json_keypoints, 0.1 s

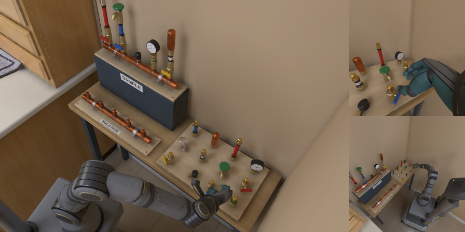R 321 -414 119, 60 30 -74, 45 -89 0, 27, tips 13 19 104, 18 59 105, 3 59 105. Base. Camera -172 -410 1105, 58 21 -78, 38 -92 4
{"arm": {"points": [248.6, -450.2, 207.4, 310.4, -392.5, 119.1, 331.7, -434.9, 119.0], "thumb": [12.9, 19.5, 104.2], "index": [17.6, 59.5, 105.2], "middle": [3.5, 59.5, 105.1]}, "base": [0.0, 0.0, 0.000]}

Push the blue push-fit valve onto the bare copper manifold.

{"arm": {"points": [255.8, -449.6, 193.7, 315.3, -389.2, 105.5, 338.5, -431.2, 105.4], "thumb": [13.0, 19.0, 104.3], "index": [17.7, 59.7, 105.3], "middle": [3.5, 59.7, 105.2]}}
